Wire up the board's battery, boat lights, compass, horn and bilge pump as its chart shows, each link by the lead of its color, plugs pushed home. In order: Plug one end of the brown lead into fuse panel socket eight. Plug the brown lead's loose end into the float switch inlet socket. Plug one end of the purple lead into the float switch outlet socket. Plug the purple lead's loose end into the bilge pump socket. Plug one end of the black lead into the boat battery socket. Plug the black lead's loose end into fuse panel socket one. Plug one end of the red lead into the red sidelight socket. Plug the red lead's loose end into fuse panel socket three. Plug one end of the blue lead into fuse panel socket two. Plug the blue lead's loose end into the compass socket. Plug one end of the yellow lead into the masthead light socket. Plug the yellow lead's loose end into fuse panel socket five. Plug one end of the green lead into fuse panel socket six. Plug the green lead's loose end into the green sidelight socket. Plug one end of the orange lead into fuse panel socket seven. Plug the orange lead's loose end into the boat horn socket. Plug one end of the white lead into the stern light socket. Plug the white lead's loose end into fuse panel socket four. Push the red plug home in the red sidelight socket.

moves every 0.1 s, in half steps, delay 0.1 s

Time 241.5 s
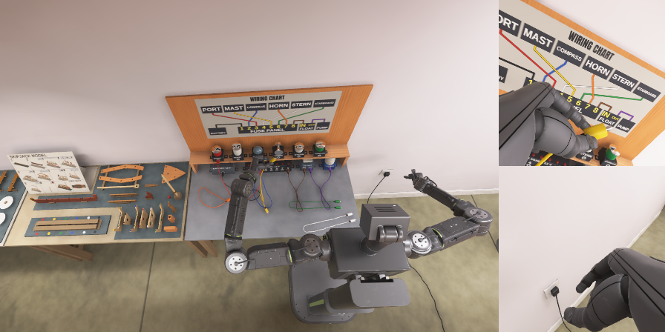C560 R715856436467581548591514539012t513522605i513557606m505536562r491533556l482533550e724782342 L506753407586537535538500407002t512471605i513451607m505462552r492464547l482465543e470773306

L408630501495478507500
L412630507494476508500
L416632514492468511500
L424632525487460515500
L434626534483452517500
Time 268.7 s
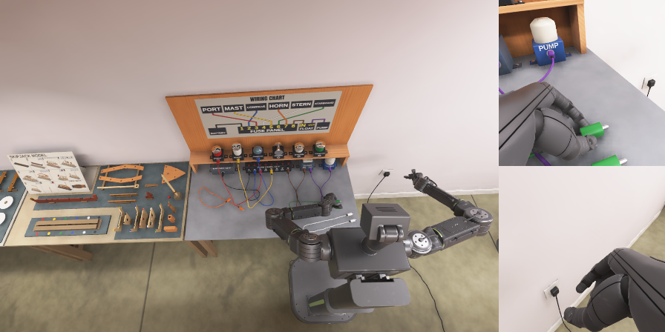C560 R716856436467581548591514539012t513522605i513557606m505536562r491533556l482533550e724782342 L610877408557582500500500400002t513471604i514449605m506463554r491464548l482466544e513827365

L496494499t501489497i501511497m500499499l500499499e518562427
L488474499500500497500t501487496i501513496e504536449
L484448501500502493500t501490497i501511497m500500499e485506480
L478416504500508483500t501491497i501510497
L471390509498514474500
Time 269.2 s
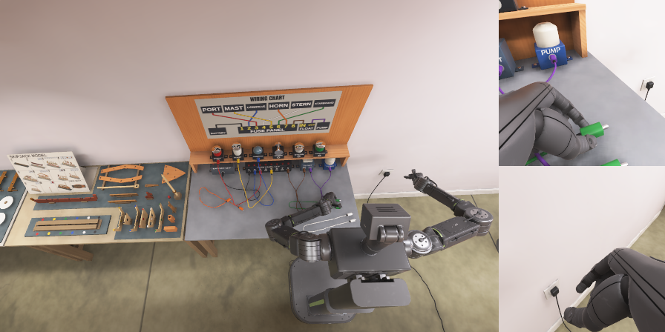C560 R716856436467581548591514539012t513522605i513557606m505536562r491533556l482533550e724782342 L609872408559581499499499400002t513470604i513449605m506462553r491463547l482465543e514836353

L468368514497522463500t501490496i502511496
L467356516495526455500t501487495i502513495
L466348517494528449500t502485494i503515494e420400529
L463344518493526451500t502482494i503516494
L461342521496522458500t502480492i503518492
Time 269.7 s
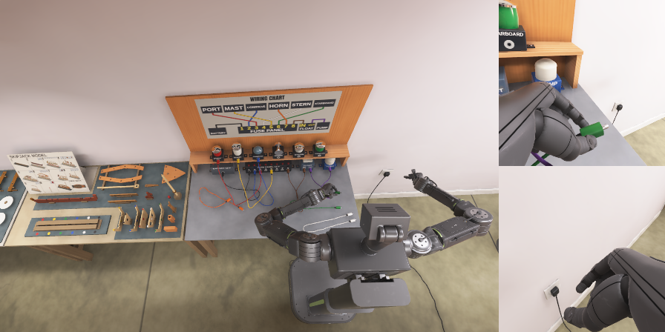C560 R715856436467581548591514539012t513522605i513557606m505536562r491533556l482533550e724782342 L603846410576563487484499401002t513470604i514449605m506462553r491463547l482465543e501824357

L458342522496516468500t502479491i503520491
L457340523496510478500
L457342523498504486500
L457342523498502489500
L458342522
